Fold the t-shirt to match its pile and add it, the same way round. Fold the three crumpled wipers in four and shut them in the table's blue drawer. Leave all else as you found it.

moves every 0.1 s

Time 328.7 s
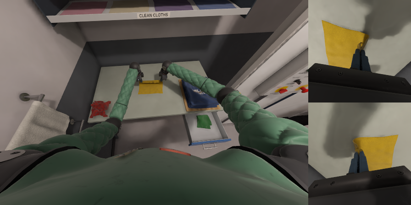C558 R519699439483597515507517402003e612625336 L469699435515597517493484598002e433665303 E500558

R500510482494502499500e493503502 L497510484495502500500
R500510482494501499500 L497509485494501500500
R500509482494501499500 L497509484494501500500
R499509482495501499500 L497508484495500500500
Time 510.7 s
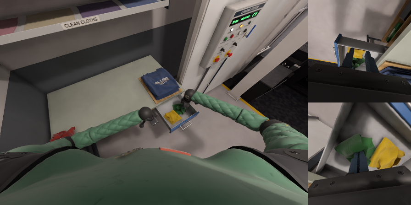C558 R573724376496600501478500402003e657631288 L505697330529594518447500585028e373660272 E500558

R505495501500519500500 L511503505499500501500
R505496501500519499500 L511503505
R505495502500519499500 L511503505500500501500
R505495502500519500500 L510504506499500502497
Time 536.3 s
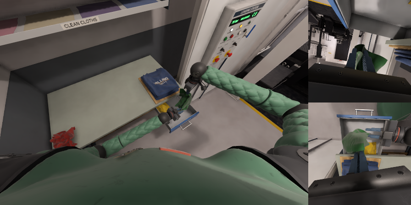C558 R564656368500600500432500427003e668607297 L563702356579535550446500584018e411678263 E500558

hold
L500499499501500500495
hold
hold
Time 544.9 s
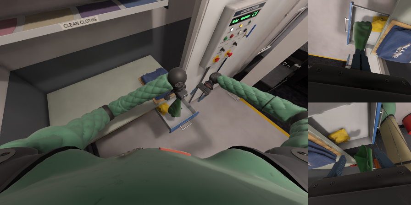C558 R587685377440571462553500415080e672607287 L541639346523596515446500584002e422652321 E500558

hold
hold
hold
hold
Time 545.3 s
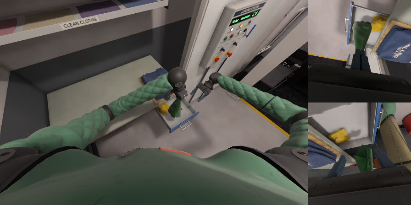C558 R587685377440571462553500415080e672607287 L541638346523596515446500584002e422652321 E500558

hold
hold
hold
hold
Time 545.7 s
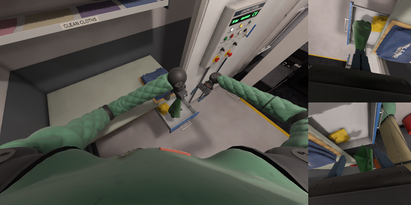C558 R587685376440571462553500415080e672607287 L541639346523596515446500584002e422652321 E500558

hold
hold
hold
hold
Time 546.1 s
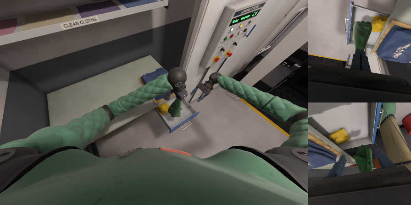C558 R587685376440571462553500415080e672607287 L541639346523596515446500584002e422652321 E500558

hold
hold
hold
hold
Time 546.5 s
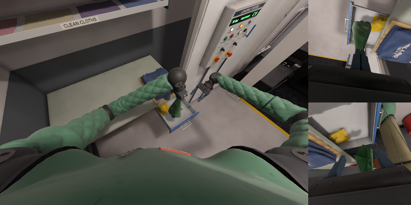C558 R587685376440571462553500415080e672607287 L541639346523596515446500584002e422652321 E500558

hold
hold
hold
hold
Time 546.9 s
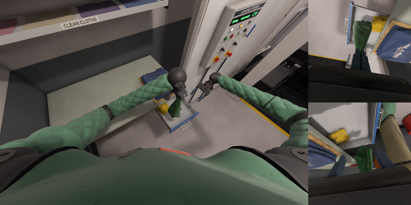C558 R587685376440571462553500415080e672607287 L541639346523596515446500584002e422652321 E500558

hold
hold
hold
hold
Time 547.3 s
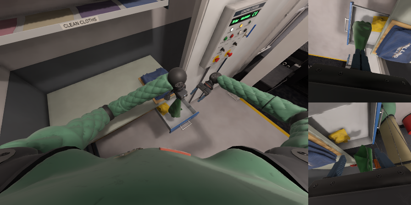C558 R587685376440571462553500415080e672607287 L541639346523596515446500584002e422652321 E500558

hold
hold
hold
hold
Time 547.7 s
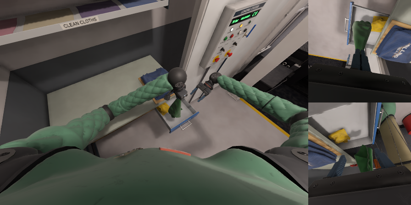C558 R587685376440571462553500415080e672607287 L541639346523596515446500584002e422652321 E500558

hold
hold
hold
hold
hold
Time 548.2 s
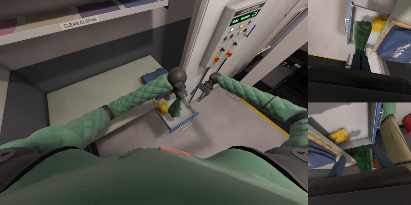C558 R587685376440571462553500415080e672607287 L541639346523596515446500584002e422652321 E500558

hold
hold
hold
hold
hold
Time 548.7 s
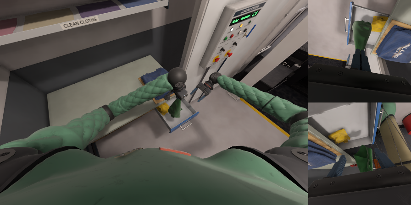C558 R587685376440571462553500415080e672607287 L541639346523596515446500584002e422652321 E500558

R497498496499500502494
R494498493498500504488
R490498489497500505500
R486497485496500505494
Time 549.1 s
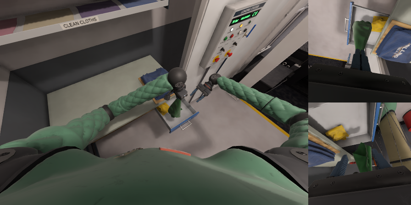C558 R585684374437566460553500415061e672608287 L541639346523596515446500584002e422652321 E500558

R482497481496500506500
R480496479496500507493e497507498
R479496477495500508500e497507497
R478496476495500508494
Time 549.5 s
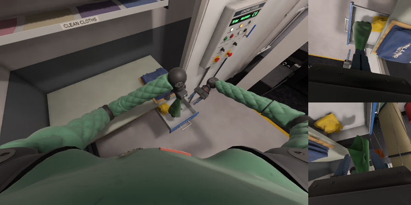C558 R577684365430557456554500416048e673610284 L541639346523596515446500584002e422652321 E500558

R477496476495500508500
R479496478496500507494
R481497480496500507500
R484497483496500506493
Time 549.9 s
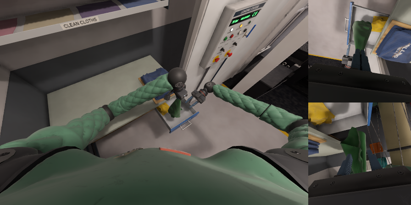C558 R569683356425546453553500415036e672613281 L541639346523596515446500584002e422652321 E500558

R487497487496500505500
R492497492497500504500
R496499495
hold
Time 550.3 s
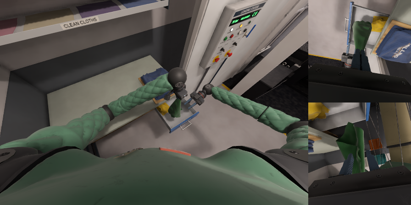C558 R566682354423541451553500415036e671616279 L541639346523596515446500584002e422652321 E500558

R499498499500500501500
hold
hold
R497499498501500499500
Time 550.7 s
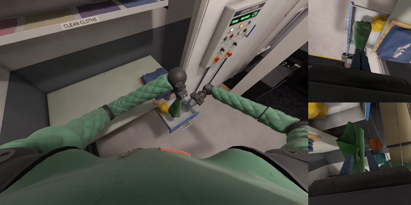C558 R566682354423540451553500415036e671616279 L541639346523596515446500584002e422652321 E500558

R494500497501500498496
R491502494501500497500
R488503493502500497494
R487504492502500497500
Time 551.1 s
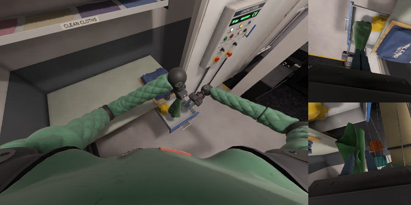C558 R563684352424544452553500415030e671616279 L541639346523596515446500584002e422652321 E500558

R485505491502500497500e497503505
R485505491502500497500
R486504492502500497496
R488503493
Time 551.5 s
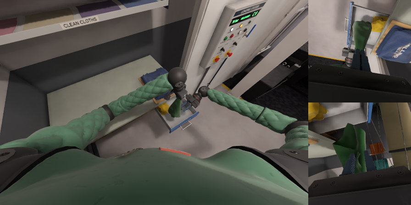C558 R557686348426549453554500416026e671616280 L541638346523596515446500584002e423652321 E500558

R491502494501500498494
R494501496
R495500497501500499493
hold
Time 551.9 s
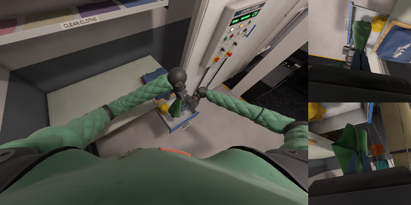C558 R555687347427550454554500416013e670617280 L541638346523596515446500584002e423652321 E500558

R497499499
hold
R499498499500500500494
R499498499500500500494
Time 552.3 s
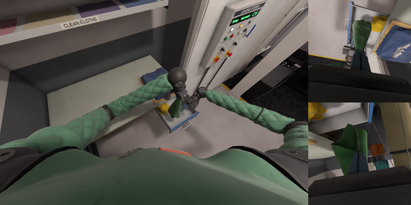C558 R554687347427550454554500416003e670617280 L541638346523596515446500584002e423652321 E500558

R499498499500500500495
R499499499
hold
hold
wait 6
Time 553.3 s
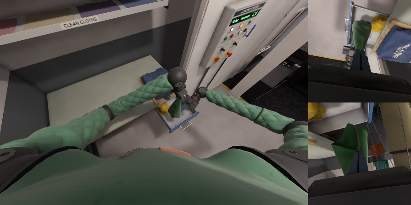C558 R554687347427550453554500416002e670618280 L541638346523596515446500584002e423652321 E500558

R502497500502501497500 L499500498e498495505
R506495503504501494500 L499502497e494491508
R512492506505500492500 L499504496e492490509
R516490508505499491500 L498507495e492491507
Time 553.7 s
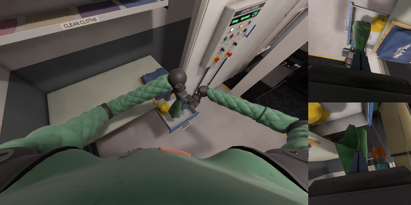C558 R556686348429555456553500415002e672614280 L541640345523596515446500584002e420649323 E500558

R520487511506500490500 L498509495e492493506
R522486513507500489500 L498510494499500500500e492493506
R523485513507500489500 L499511493e493493506
R524484512507500488500 L499511493e493493505
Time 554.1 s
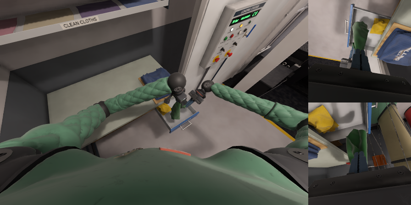C558 R566681354440570462553500415002e676606281 L541644343523596514446500584002e416647325 E500558

R521485511507500489500 L499511493500500501500e496497502
R519485509507500489500 L499510494
R516485508506500490500 L500510494
R514486507506500490500 L500510495499500500500
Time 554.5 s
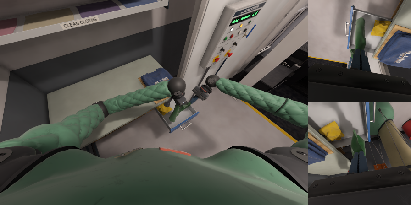C558 R575675359451582470553500415002e680599280 L541650341522597514446500584002e414647325 E500558

R514485507506500490500 L500510495499500501500
R514483506507500490500 L501511494
R513483505506500490500 L501511494500500501500
R513483505506500489500 L501511494499500501500
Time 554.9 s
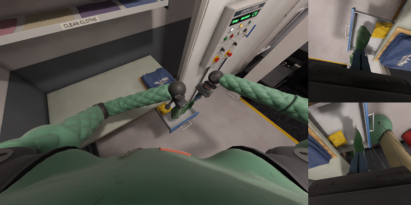C558 R581669362464591478553500415002e682593280 L542655339520597513446500584002e414648323 E500558

R512483505506500489500 L501510494499500501500
R511484505506500490500 L501510494499500501500
R509486504506500491500 L501508495
R507488503505500492500 L501506496500500501500
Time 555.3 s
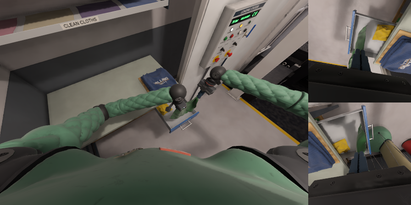C558 R586664364476596485553500415002e683589280 L542659338519598512446500584002e415650321 E500558

R505491502505500493500 L500504497
R503494501504500494500 L499502498500500501500
L499501498
R499497499
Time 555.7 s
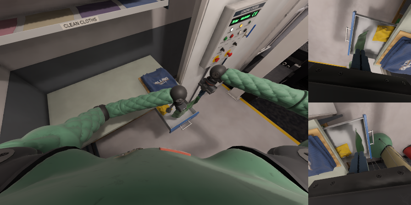C558 R588661365485598491553500415002e684588281 L543661337518598511446500584002e415650321 E500558

hold
hold
hold
hold
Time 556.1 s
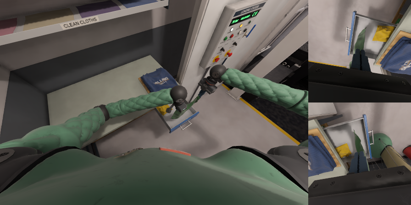C558 R588661365485598491553500415002e683588281 L543661337517598511446500584002e415650321 E500558

hold
hold
hold
hold
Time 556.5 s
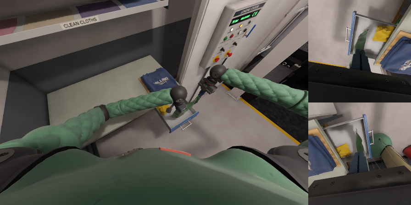C558 R588661365485598491553500415002e684588281 L543661337517598511446500584002e415651321 E500558

hold
hold
hold
hold
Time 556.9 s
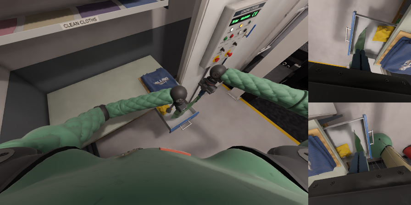C558 R588661365485598491553500415002e684588281 L543661337517598511446500584002e415651321 E500558

hold
hold
hold
hold
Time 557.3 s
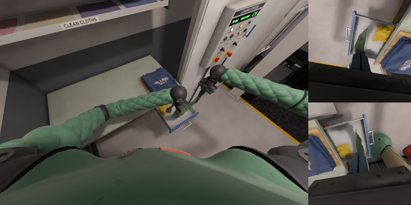C558 R588661365485598491553500415002e684588281 L543661337517598511446500584002e415650321 E500558

hold
hold
hold
hold
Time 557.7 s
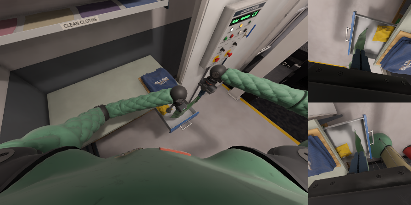C558 R588661365485598491553500415002e684588281 L543661337517598511446500584002e415650321 E500558

hold
hold
hold
hold
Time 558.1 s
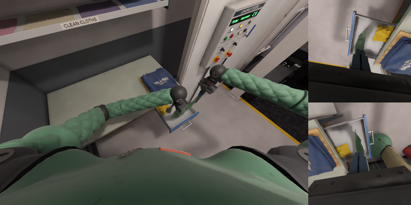C558 R588661365485598491553500415002e684588281 L543661337517598511446500584002e415651321 E500558

hold
hold
hold
R502499494 L502498495500500499500
R506499489 L505498489501500498500
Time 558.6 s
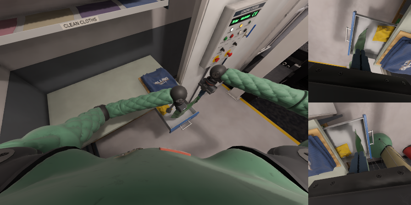C558 R588661364485598491553500415002e684588280 L543661336518598511446500584002e416651320 E500558

R511498481 L510499480501500498500
R515498475 L513499473502500498500
R518498470 L516499469502500497500
R520499468 L518499467502500497500
